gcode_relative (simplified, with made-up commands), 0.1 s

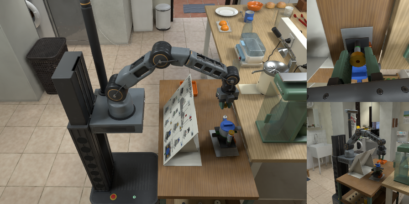R 615 -56 1072, 1 0 -100, 98 19 1, 26. Base. Camera 301 -969 1964, -4 72 -69, 100 2 -4

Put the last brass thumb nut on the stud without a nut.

G91 G1 X-0.5 Y-9.5 Z4.1 A-0.1 B0.0 C6.7 S0.1
